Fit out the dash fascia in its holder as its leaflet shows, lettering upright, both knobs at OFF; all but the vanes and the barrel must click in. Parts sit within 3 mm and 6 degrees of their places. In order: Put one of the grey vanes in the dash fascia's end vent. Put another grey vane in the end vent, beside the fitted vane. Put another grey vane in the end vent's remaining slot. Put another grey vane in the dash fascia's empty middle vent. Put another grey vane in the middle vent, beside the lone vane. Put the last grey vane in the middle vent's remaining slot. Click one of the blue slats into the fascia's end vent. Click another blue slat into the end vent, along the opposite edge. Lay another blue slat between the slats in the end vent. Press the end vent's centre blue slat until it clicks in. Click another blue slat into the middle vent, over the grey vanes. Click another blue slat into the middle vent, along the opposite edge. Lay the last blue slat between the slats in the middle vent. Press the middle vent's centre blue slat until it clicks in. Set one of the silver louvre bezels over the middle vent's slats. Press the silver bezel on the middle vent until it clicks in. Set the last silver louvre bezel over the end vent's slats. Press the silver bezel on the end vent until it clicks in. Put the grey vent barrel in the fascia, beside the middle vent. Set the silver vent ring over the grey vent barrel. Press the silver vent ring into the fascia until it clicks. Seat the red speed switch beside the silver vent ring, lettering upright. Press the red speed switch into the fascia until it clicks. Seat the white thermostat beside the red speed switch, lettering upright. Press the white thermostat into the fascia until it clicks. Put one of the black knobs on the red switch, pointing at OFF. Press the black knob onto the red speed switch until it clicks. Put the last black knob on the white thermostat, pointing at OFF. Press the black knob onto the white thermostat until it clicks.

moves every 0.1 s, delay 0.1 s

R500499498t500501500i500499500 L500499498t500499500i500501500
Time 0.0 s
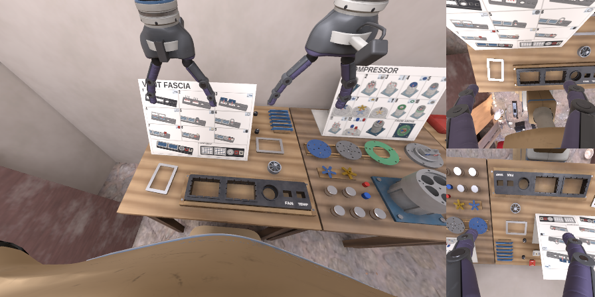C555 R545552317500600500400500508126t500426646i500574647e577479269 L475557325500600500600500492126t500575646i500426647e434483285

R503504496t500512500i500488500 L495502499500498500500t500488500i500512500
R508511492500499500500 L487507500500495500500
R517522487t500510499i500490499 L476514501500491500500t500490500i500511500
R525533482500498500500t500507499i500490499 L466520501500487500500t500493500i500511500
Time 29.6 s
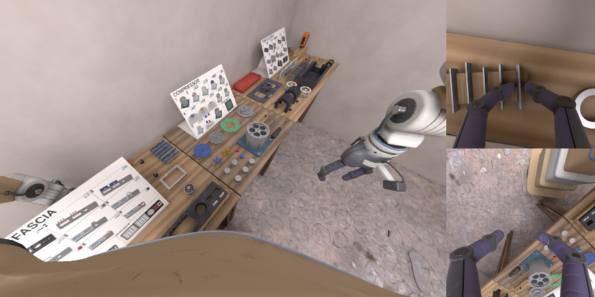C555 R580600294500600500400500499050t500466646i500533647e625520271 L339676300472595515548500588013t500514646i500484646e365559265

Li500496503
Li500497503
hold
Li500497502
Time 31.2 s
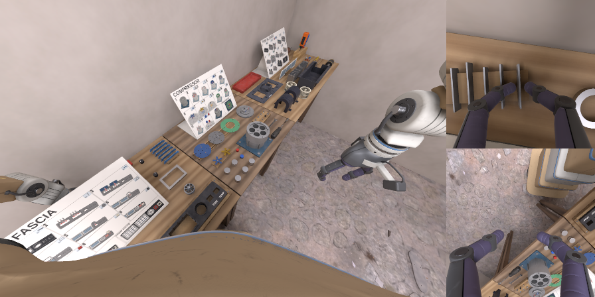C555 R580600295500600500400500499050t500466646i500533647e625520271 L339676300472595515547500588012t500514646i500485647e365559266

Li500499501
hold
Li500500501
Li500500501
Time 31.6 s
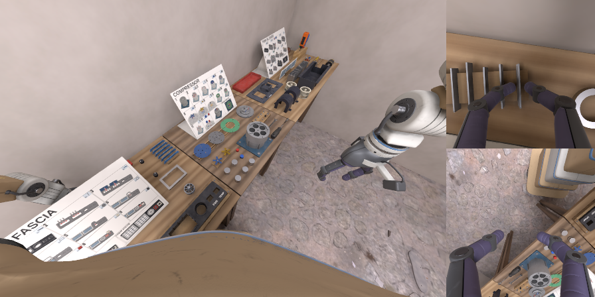C555 R580600295500600500400500499050t500466646i500533647e625520271 L339676300472595515547501588013t500514646i500485647e365559266

hold
Li500500501
hold
L501501500i500501501
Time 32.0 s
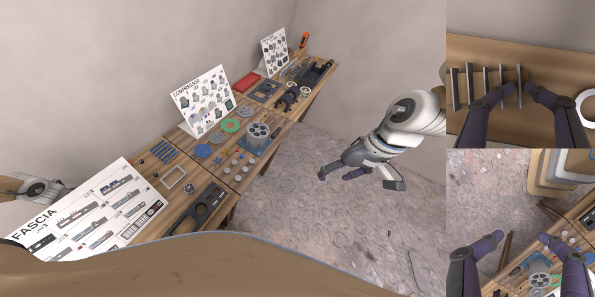C555 R580600295500600500400500499050t500466646i500533647e625520271 L339676300472595515547501588012t500514646i500485647e365559266

Li500501500
hold
Li500501500
hold
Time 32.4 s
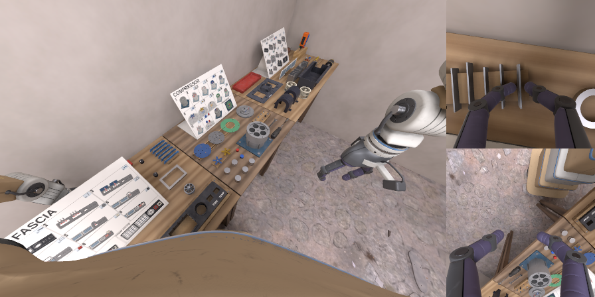C555 R580600295500600500400500499050t500466646i500533647e625520271 L339676300472595514547501588012t500514646i500486647e366559266

hold
hold
Li500502500
hold
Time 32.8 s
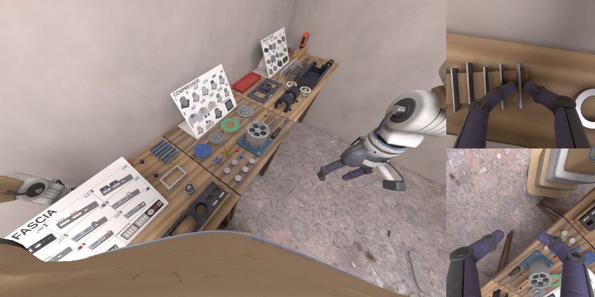C555 R580600295500600500400500499050t500466646i500533647e625520271 L339676300472595515547501588012t500514646i500486647e366559266

hold
hold
hold
hold
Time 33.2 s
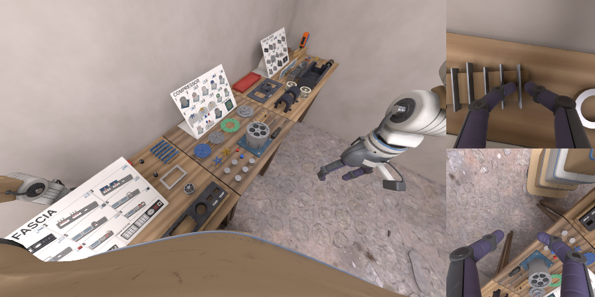C555 R580600295500600500400500499050t500466646i500533647e625520271 L339676300472595514547501588012t500514646i500486647e366559266

hold
hold
Li500503500
hold
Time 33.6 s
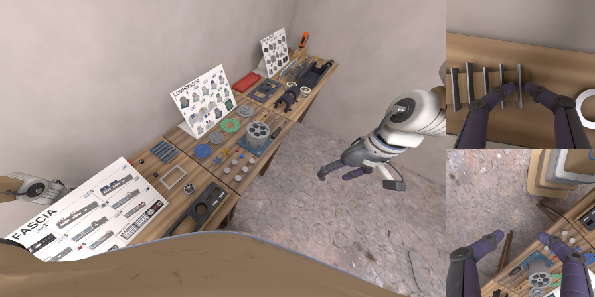C555 R580600295500600500400500499050t500466646i500533647e625520271 L339676300472595514547501588012t500514646i500486647e366559266

hold
hold
hold
Li500500501
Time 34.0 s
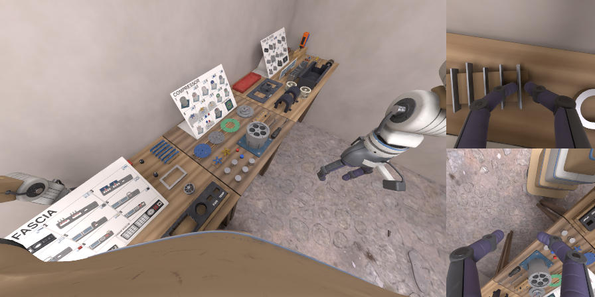C555 R580600295500600500400500499050t500466646i500533647e625520271 L339676300472595515547501588009t500514646i500488646e366559266

hold
hold
Li500499501
Li500498501
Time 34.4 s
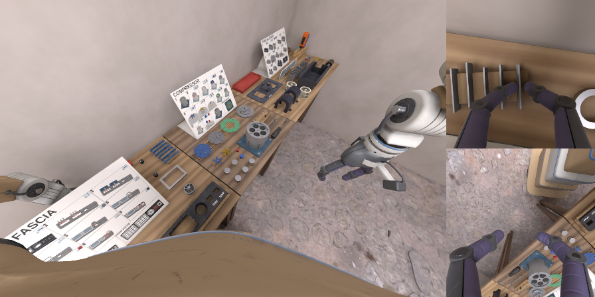C555 R580600295500600500400500499050t500466646i500533647e625520271 L339676300472595515548500588009t500514646i500488646e366559266

hold
hold
Li500497501
hold
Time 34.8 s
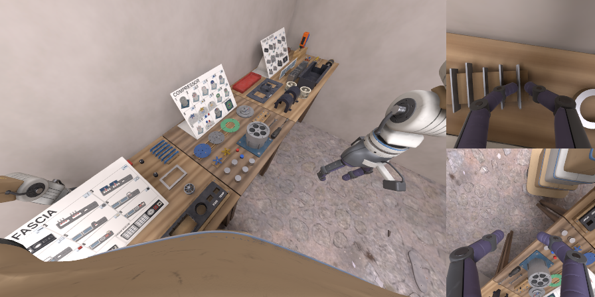C555 R580600295500600500400500499050t500466646i500533647e625520271 L339676300472595515548500588009t500514646i500488646e366559266

hold
hold
Li500497502
Lt500499500i500498502
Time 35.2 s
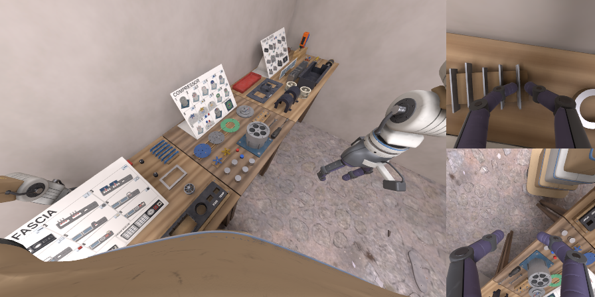C555 R580600295500600500400500499050t500466646i500533647e625520271 L339676300472595515548500588010t500514646i500487646e366559266

Lt500495500i500504501
Lt500495500
Lt500495500i500505500
Lt500500499i500506500
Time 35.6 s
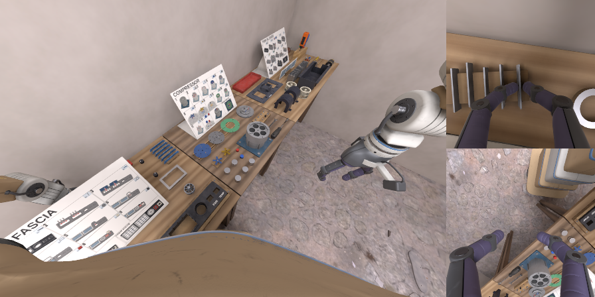C555 R580600295500600500400500499050t500466646i500533647e625520271 L339676300472595515547500588006t500511647i500489647e365559266

Lt500500499i500506500
Lt500493497i500506497
Lt500486495i500514493
Lt500481492i500521488
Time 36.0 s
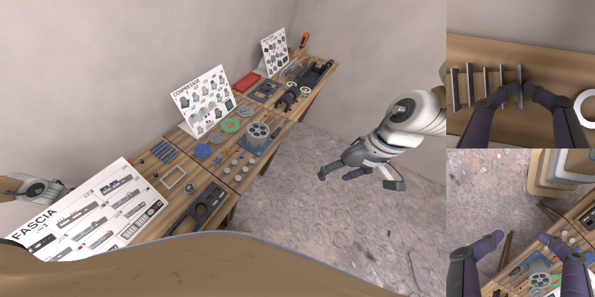C555 R580600295500600500400500499050t500466646i500533647e625520271 L339676300472595515548500588002t500511646i500492646e366559266

Lt500482491i500522487
Lt500482491i500522488
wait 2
L501500499
L501499499t500488494i500515492
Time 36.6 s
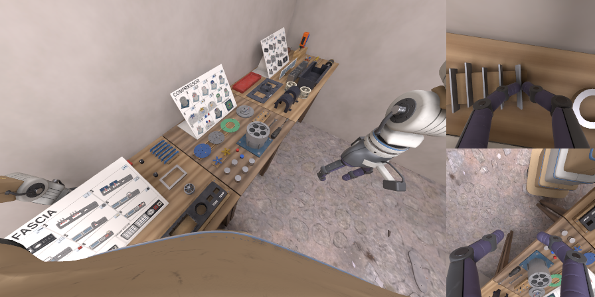C555 R580600295500600500400500499050t500466646i500533647e625520271 L339676300472595515548500588001t500510646i500492646e366559266

L500499498t500497498i500502498
Lt500503500i500495501
L500498497t500504499i500493501
L500498497t500504500i500493502
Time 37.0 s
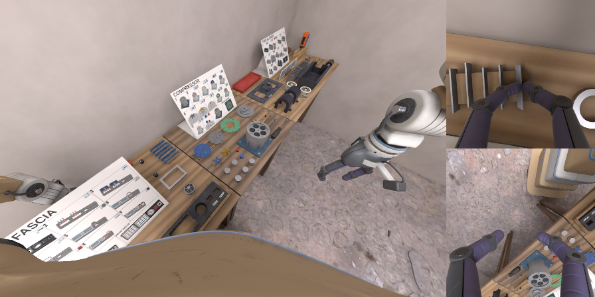C555 R580600294500600500400500499050t500466646i500533647e625520271 L339677300472595515548500588002t500511646i500492645e366559265

Lt500502500i500494501
Li500497501
hold
Li500498501
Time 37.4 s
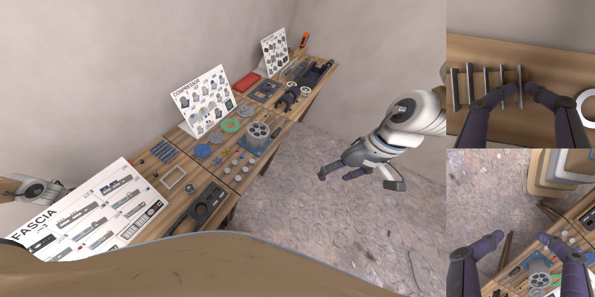C555 R580600294500600500400500499050t500466646i500533647e625520271 L339676299472595515548500588011t500514646i500487646e365559265

hold
hold
hold
hold
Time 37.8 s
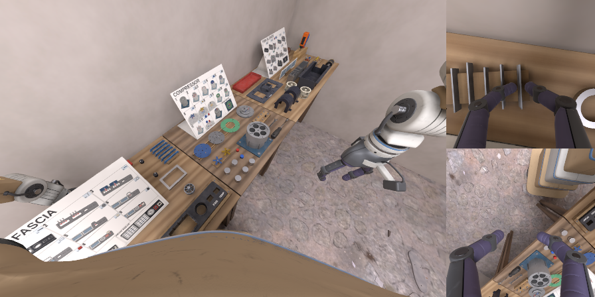C555 R580600294500600500400500499050t500466646i500533647e625520271 L339676299472595515548500588011t500514646i500486646e365559265

hold
L500499498t500495500i500503501
Li500504500
L500500498t500498500i500505500
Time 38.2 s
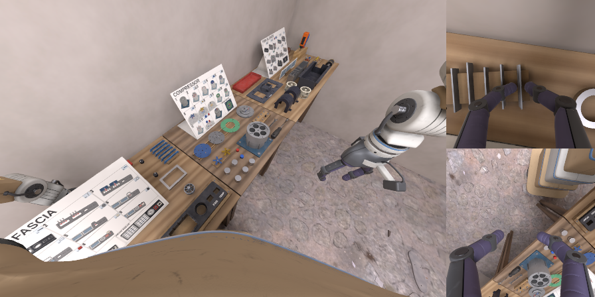C555 R580600294500600500400500499050t500466646i500533647e625520271 L339676299472595515548500588009t500513646i500487646e365559265

Lt500500499i500506500
hold
Li500505500
Lt500494498i500504498
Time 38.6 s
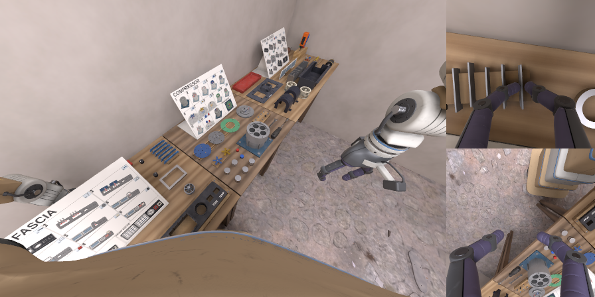C555 R580600294500600500400500499050t500466646i500533647e625520271 L339676299472595515547500588006t500515647i500492647e365559265

Lt500488495i500512493
Lt500482492i500519488
Lt500483492i500520489
hold
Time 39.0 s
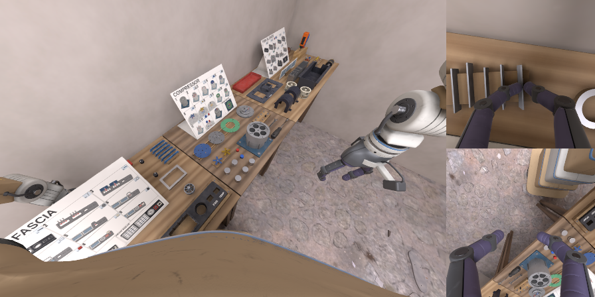C555 R580600294500600500400500499050t500466646i500533647e625520271 L339677299472595515548500588001t500513646i500495645e365559265

hold
hold
hold
hold
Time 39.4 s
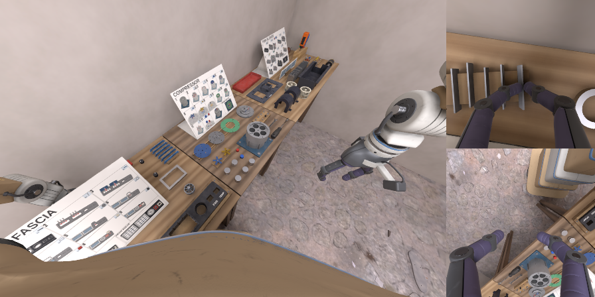C555 R580600294500600500400500499050t500466646i500533647e625520271 L339677299472595515548500588001t500513646i500495645e365559265

hold
hold
hold
hold
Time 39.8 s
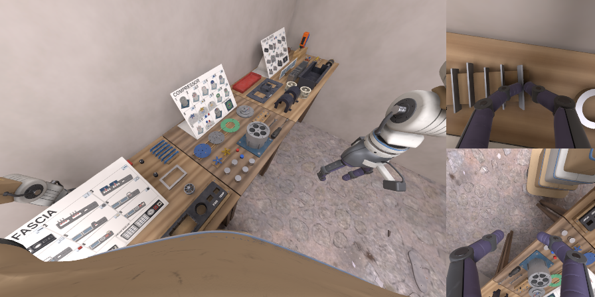C555 R580600294500600500400500499050t500466646i500533647e625520271 L339677299472595515548500588001t500513646i500495645e365559265

hold
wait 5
L500499498
L500498498
hold
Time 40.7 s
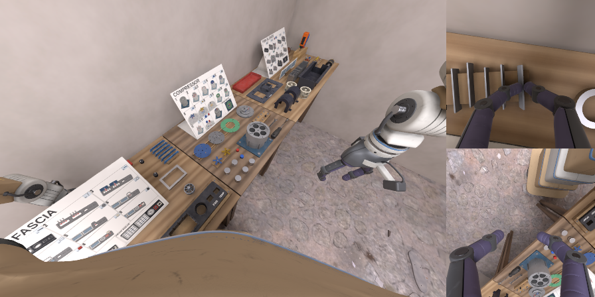C555 R580600294500600500400500499050t500466646i500533647e625520271 L339677299472595515548500588001t500513646i500496645e365559265

Lt500485493i500516492
Lt500490496i500509496
Lt500491497i500506497
Lt500499500i500497501
Lt500498500i500491502
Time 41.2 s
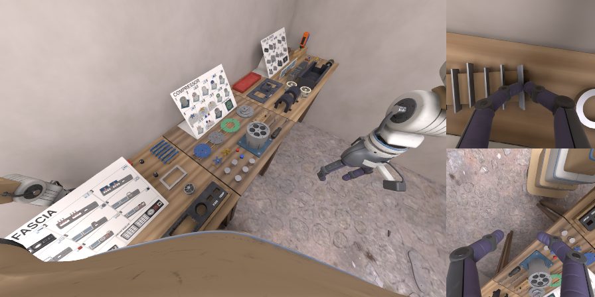C555 R580600294500600500400500499050t500466646i500533647e625520271 L339676299472595515548500588001t500513646i500495645e365559265

Lt500497499i500487502
Li500491502
Lt500499499i500496501
Lt500501500i500502501
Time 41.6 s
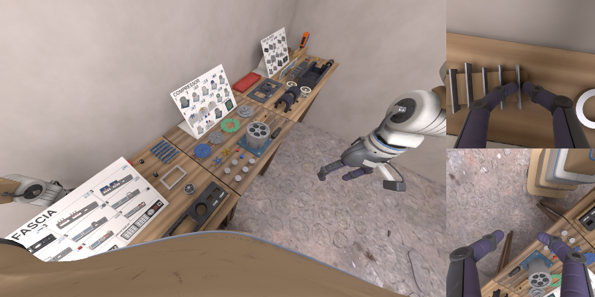C555 R580600294500600500400500499050t500466646i500533647e625520271 L339676299472595515548500588007t500511646i500487646e365559265

Li500506500
Li500509500
Li500511499
Li500509498
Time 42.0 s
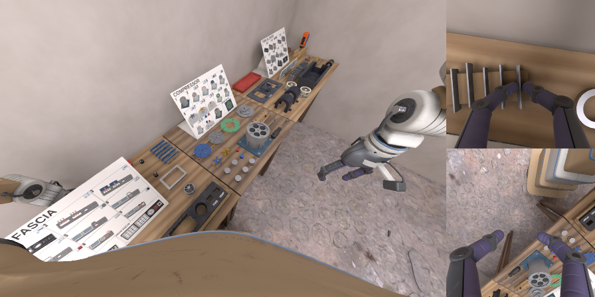C555 R580600294500600500400500499050t500466646i500533647e625520271 L339676299472595515548500588004t500511646i500491647e365559265

Li500504497
Li500499497
Lt500500501i500492499
Li500490499
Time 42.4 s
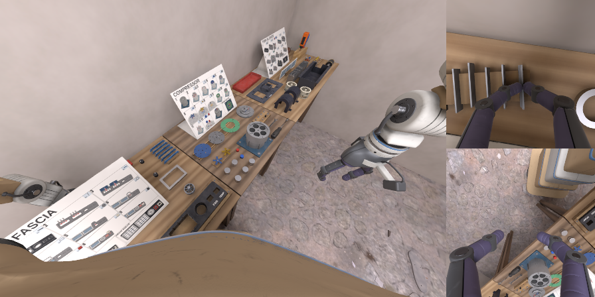C555 R580600294500600500400500499050t500466646i500533647e625520271 L339676299472595515548500588000t500512646i500495645e365559265

Li500491500
Lt500502501i500499501
Lt500503501i500503502
Lt500504500
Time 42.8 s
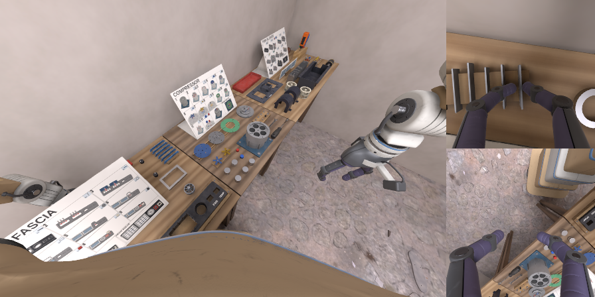C555 R580600294500600500400500499050t500466646i500533647e625520271 L339676299472595515548500588008t500511646i500486645e365559265

Li500503500
Lt500504501i500502500
Lt500503501
Lt500501501
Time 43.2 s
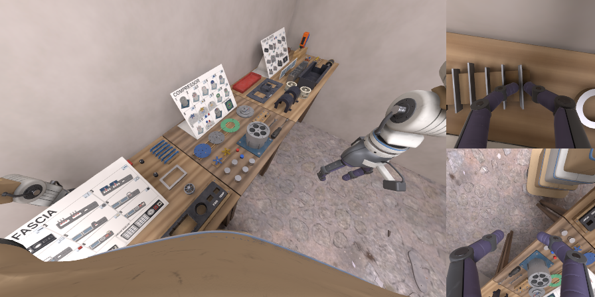C555 R580600294500600500400500499050t500466646i500533647e625520271 L339676299472595515548500588006t500513646i500490646e365559265

Lt500500501
Lt500499501
Lt500498501
Lt500498501
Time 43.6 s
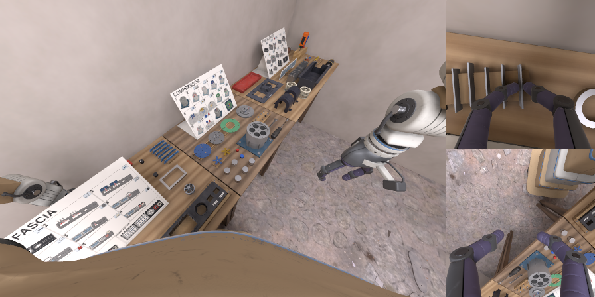C555 R580600294500600500400500499050t500466646i500533647e625520271 L339676299472595515548500588005t500512646i500490646e365559265

Lt500499500
hold
Lt500501499
Lt500502498
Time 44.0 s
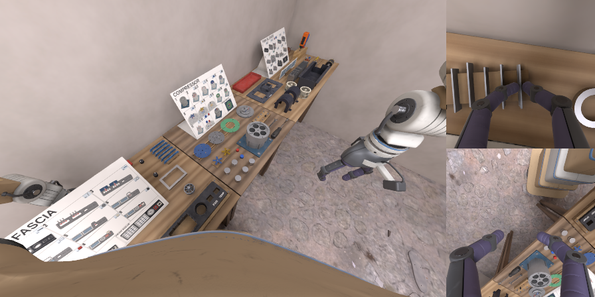C555 R580600294500600500400500499050t500466646i500533647e625520271 L339676299472595515548500588004t500511647i500490646e365559265

Lt500503498
Lt500503499
Lt500501501
Lt500499501
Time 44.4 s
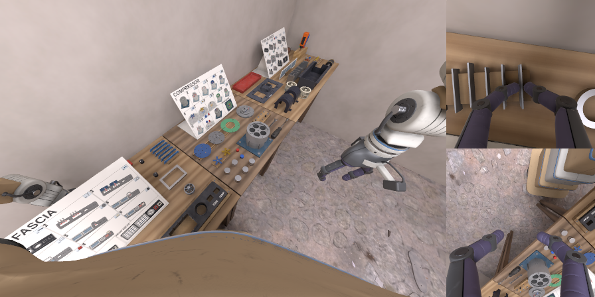C555 R580600294500600500400500499050t500466646i500533647e626520271 L339676299472595515548500588006t500514645i500491646e365559265

Lt500498501i500499500
Lt500497501
Lt500496501
Lt500496501
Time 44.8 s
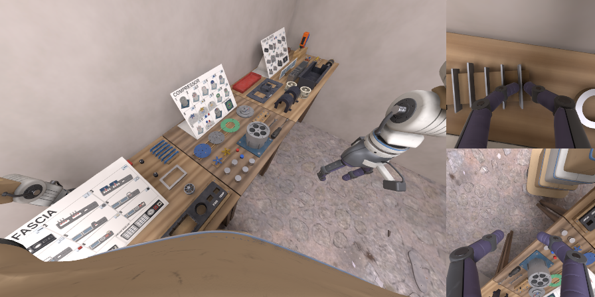C555 R580600294500600500400500499050t500466646i500533647e625520271 L339676299472595515548500588005t500512646i500490646e365559265

hold
Lt500499500
Lt500502499
Lt500505498
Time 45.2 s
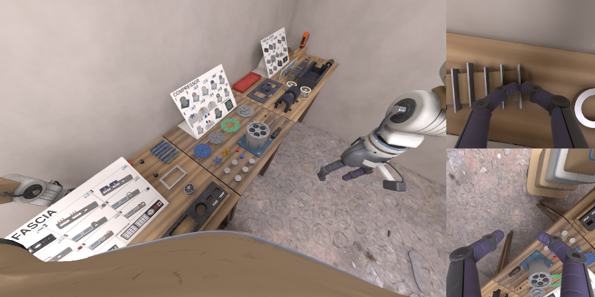C555 R580600294500600500400500499050t500466646i500533647e625520271 L339676299472595515548500588002t500509647i500490646e365559265

Lt500505498
Lt500506499
Lt500502500i500501500
Lt500498501
